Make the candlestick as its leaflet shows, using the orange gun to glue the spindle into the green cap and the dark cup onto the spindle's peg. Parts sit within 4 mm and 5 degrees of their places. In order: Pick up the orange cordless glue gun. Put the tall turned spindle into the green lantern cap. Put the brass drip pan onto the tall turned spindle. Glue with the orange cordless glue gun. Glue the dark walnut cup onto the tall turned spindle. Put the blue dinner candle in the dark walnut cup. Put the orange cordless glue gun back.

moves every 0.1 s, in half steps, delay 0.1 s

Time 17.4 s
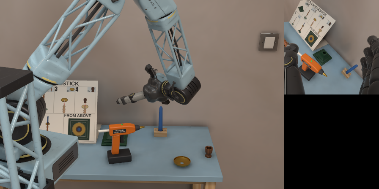C523 R495632577444532576571472564152t500408676i530590678m500590678r470590678e490512483

hold
R500496500
R500488500e500488500
R500476500e500476500
R500464500e500464500
R500454500e496456499
R500446500e493450499
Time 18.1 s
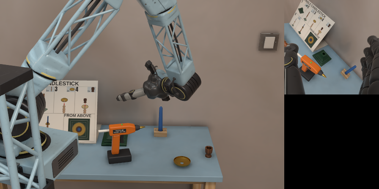C523 R495626577444532576571472564152t500408676i530590678m500590678r470590678e489505483

R500450500e496452499
R500456500e500456500
R500460500e503458500
R500458500e502456501
R500456500e500456500
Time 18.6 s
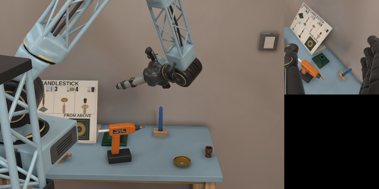C523 R495614577444532576571472564152t500408676i530590678m500590678r470590678e489493483

R500454500e498456499
R500458500e500458500
R498458499e500458500
R499458502e500458500
R500458500e500458500
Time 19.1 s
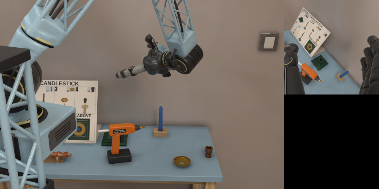C523 R495603577444532576571472564152t500408676i530590678m500590678r470590678e488482483

R500460500e503460500
R500458500e500458500
R500458500e500458500
R500458500e500458500
R500462500e504460501
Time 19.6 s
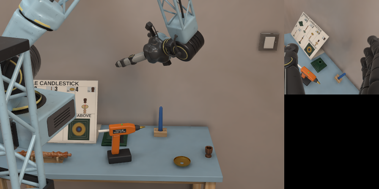C523 R495592577444532576571472564152t500408676i530590678m500590678r470590678e489471483

R500472500e512466502
R500484500e510480501
hold
hold
R497498500
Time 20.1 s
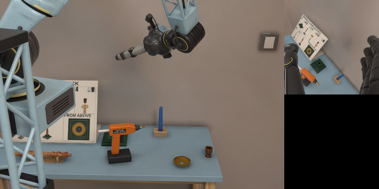C523 R495587577444532576571472564152t500408676i530590678m500590678r470590678e490467483

hold
hold
Rr500502499
Rr500511495
Rr500517491
Rr500523487
